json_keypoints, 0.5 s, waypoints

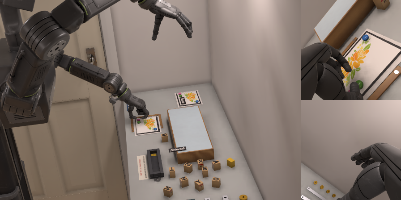R 533 -176 600, 0 0 -100, 100 0 0, 81, tips 13 -10 103, 18 89 104, 3 90 105, -11 90 102, -24 88 86. L 402 370 24, 0 0 -100, -98 20 0, 11, tips 14 -23 91, 15 -56 92, 6 -36 60, -8 -34 53, -18 -33 47. Base. Camera 424 -1541 1114, 2 89 -46, 99 -8 -11
{"right": {"points": [533.3, -175.5, 720.2, 482.8, -175.6, 600.4, 583.4, -175.8, 600.1], "thumb": [12.5, -10.4, 103.3], "index": [17.8, 89.0, 104.3], "middle": [3.3, 89.6, 105.3], "ring": [-10.6, 89.9, 102.2], "little": [-23.6, 87.8, 85.8]}, "left": {"points": [402.4, 369.7, 144.2, 387.2, 372.8, 24.3, 417.2, 366.8, 24.2], "thumb": [13.9, -22.7, 90.7], "index": [14.9, -56.1, 91.8], "middle": [5.5, -35.9, 60.0], "ring": [-8.0, -34.1, 52.5], "little": [-18.1, -33.2, 47.3]}, "base": [0.0, 0.0, 0.000]}

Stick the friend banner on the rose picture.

{"right": {"points": [532.3, -176.1, 720.5, 481.9, -176.0, 600.5, 582.5, -176.1, 600.5]}, "left": {"points": [429.3, 304.4, 184.7, 412.5, 314.5, 64.7, 445.9, 293.3, 64.8], "thumb": [13.4, -17.5, 90.9], "index": [13.6, -61.8, 91.8], "middle": [5.5, -36.4, 62.7], "ring": [-8.0, -34.1, 55.5], "little": [-18.2, -33.2, 49.0]}, "base": [-0.3, -0.2, 0.000]}
